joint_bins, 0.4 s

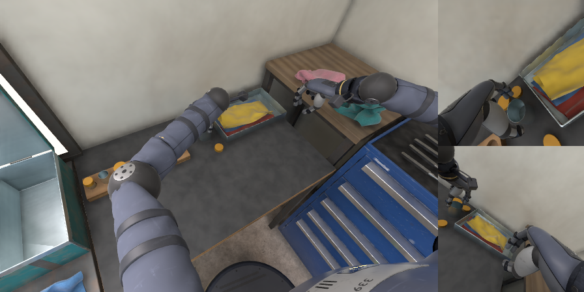R joints 75 67 -73 119 52 -59 48, 560 -253 213, 21 4 -98, 96 19 21, 23, tips 15 28 125, 24 66 126, 6 65 125, -10 40 66, -21 39 60. L joints 72 13 -79 67 38 -72 65, 689 41 84, 0 1 -100, -99 -11 0, 68, tips 15 -5 125, 24 -88 125, 7 -88 125, -10 -40 66, -21 -39 59. Torso joints 686. Base. Camera 170 213 665, 55 -26 -80, -33 -94 8

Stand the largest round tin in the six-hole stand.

128 129 128 128 128 129 128 60 128 128 128 128 128 128 128 128 128 128 128 128 128 128 128 123 125 126 122 123 134 129 181 128 128 128 128 128 128 128 128 128 128 128 128 128 128 128 128 128 128 128
